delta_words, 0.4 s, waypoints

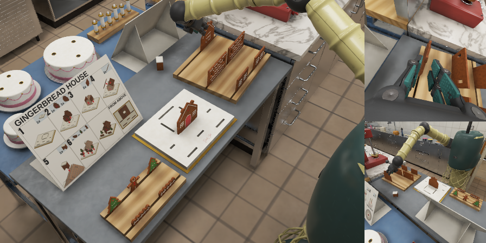R 71 925 1351, 38 72 58, 84 -1 -55, 24. Camera 1082, -1 76 65, 100 1 0

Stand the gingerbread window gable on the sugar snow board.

R right 29 down 58 away 46 tipaway 1 ccw 1
